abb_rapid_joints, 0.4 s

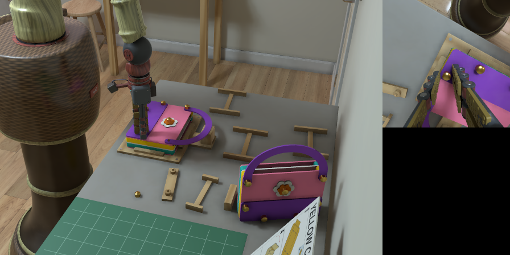R joints 19 17 49 101 0 13 -48, 426 -134 81, -1 0 -100, -49 87 1, 25. Torso joints 357. Base. Camera 926 -1307 973, -23 79 -57, 96 28 0
MoveAbsJ [18.8,16.9,49.3,101.4,0.0,12.7,-48.4], vmax, fine, tool0;
g_MoveTo 24.6;
Set_torso [357.3];
Set_base [0.0,0.0,0.0];

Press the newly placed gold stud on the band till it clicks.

MoveAbsJ [18.9,16.4,49.0,101.7,-0.1,13.2,-48.4], vmax, fine, tool0;
g_MoveTo 24.7;
Set_base [0.1,-0.1,0.0];
